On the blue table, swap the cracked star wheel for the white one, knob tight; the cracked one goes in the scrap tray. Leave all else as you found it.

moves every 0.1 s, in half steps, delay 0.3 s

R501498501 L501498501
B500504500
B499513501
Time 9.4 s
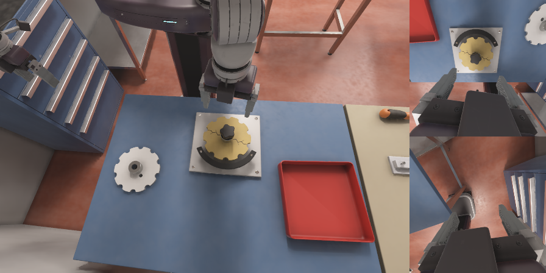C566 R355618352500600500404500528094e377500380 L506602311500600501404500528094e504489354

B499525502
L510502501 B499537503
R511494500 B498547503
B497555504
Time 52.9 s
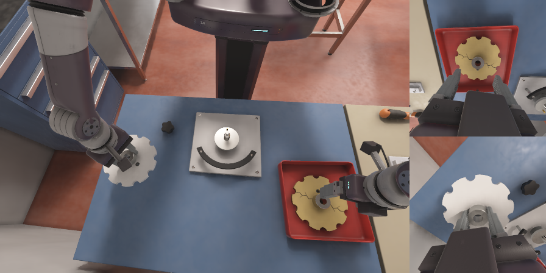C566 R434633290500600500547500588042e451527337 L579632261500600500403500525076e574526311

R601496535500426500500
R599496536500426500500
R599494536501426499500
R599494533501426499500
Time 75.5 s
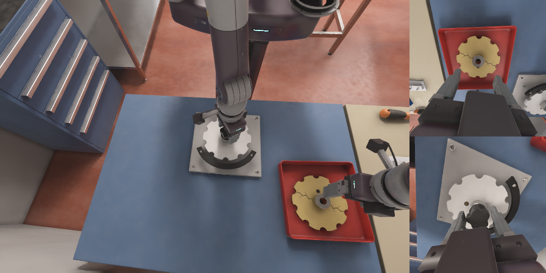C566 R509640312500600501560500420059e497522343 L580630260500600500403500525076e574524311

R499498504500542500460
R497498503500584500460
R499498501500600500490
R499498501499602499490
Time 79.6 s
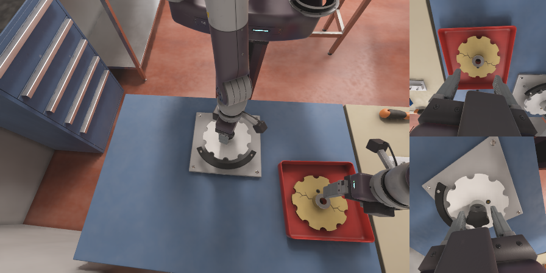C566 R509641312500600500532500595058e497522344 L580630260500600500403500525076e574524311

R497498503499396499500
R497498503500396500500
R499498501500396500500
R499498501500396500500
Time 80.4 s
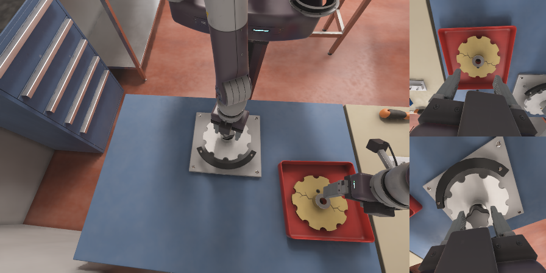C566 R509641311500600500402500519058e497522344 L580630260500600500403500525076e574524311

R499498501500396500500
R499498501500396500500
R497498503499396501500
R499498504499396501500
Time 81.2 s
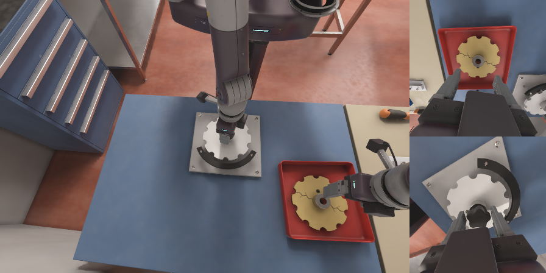C566 R509641312500600500484500401058e497522344 L580630261500600500403500525076e574524311

R497498503499396499500
R500498503499396499500
R500498503499402501500
R499500501499440501500
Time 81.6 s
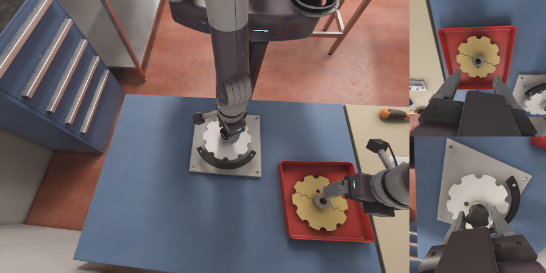C566 R509641312500600501552500414058e497522344 L580630260500600500403500525076e574524311

R499500501500488500460
R497498503500542500460
R497498503499584499460
R499498501499602499490
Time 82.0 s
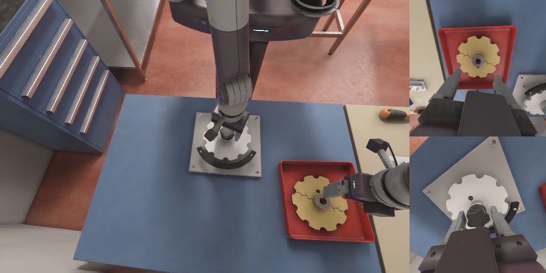C566 R509641312500600500589500454057e497522344 L580630260500600500403500525076e574524311

R499498501499606499490
R499498501499606499490
R499498501499604499500
R499498501499604499500
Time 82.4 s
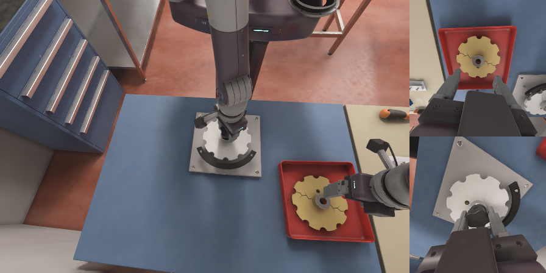C566 R509641312500600500546500411046e497522344 L580630260500600500403500525076e574524311

R497498503500604500500
R499498504500604500500
R499498504500604500500
R499498504500604500500
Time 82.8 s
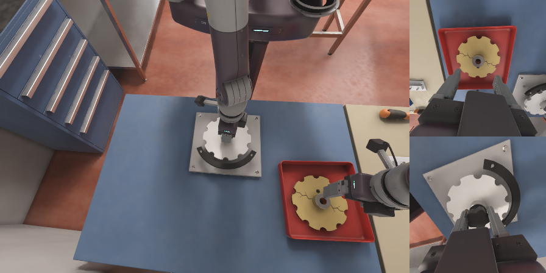C566 R509641311500600500459500409046e497522343 L580630260500600500403500525076e574524311

R499498504500606500500
R499498504500604500500
R499498504500604500500
R500498506500604500500
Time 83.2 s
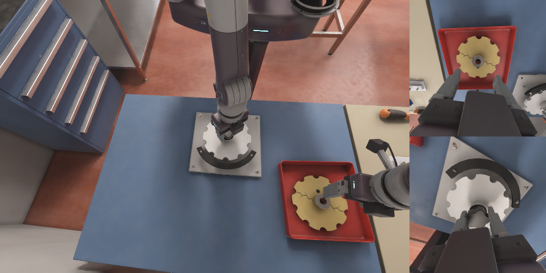C566 R509641311500600500410500457046e497522344 L580630260500600500403500525076e574524311

R500498506500604500500
R500498506500604500500
R501498504500604500500
R501498504500604500500
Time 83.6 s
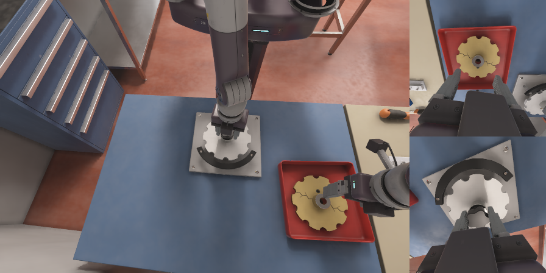C566 R509641311500600500410500544046e497522344 L580630260500600500403500525076e574524311

R501498504499604499500
R501498504499604499500
R501498504499604499500
R503498503499604499500
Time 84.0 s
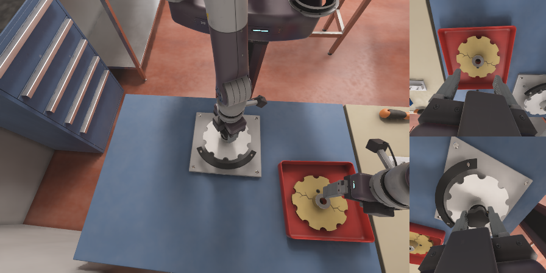C566 R509641311500600500469500595046e497522344 L580630260500600500403500525076e574524311

R503498503499604499500
R503498503499604499500
R501498501499598499500
R501498501499560499500
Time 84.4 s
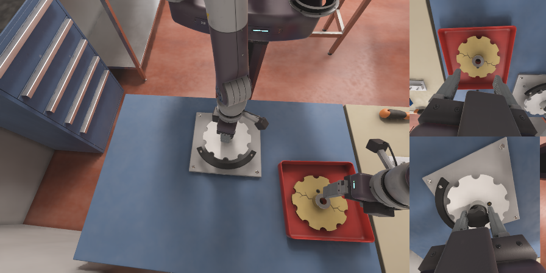C566 R509641312500600500537500593046e497522344 L580630260500600500403500525076e574524311

R501498501499520499500
hold
hold
R501498501499454499514
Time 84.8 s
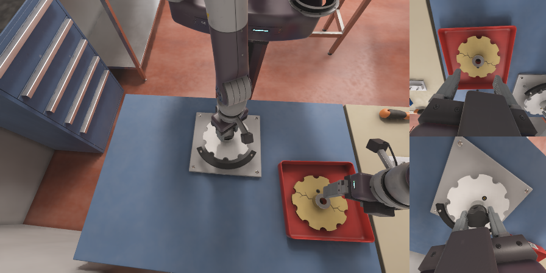C566 R509641312500600500582500558046e497522344 L580630261500600500403500525076e574524311

R501498501500410500512
R500498503500396500500
R499498501499396499500
R499498501499396499500
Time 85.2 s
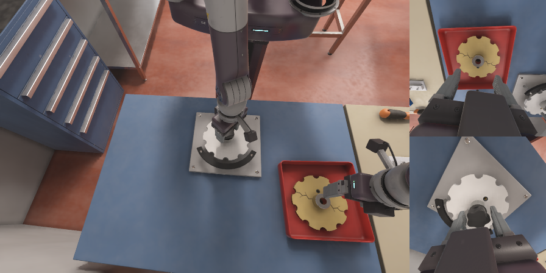C566 R509641312500600500558500581058e498523344 L580630260500600500403500525076e574524311

R497498503500396500500
R499498504500396500500
R500498503500396500500
R499498501500396500500
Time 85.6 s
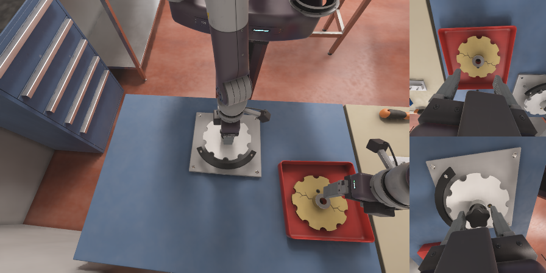C566 R509641312500600500483500598058e497522344 L580630260500600500403500525076e574524311

R499498501500396500500
R497498503500396500500
R497500503500396500500
R499500501500396500500
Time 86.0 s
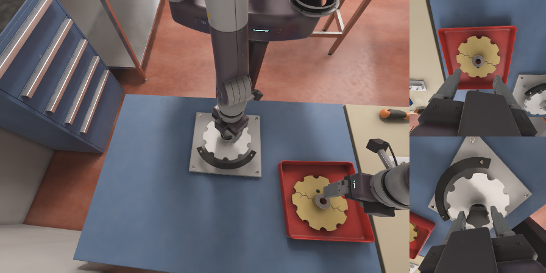C566 R509641312500600500423500564058e497522344 L580630260500600500403500525076e574524311

R500498503499396501500
R500498503499396501500
R497498503500396500500
R497498503500398500500
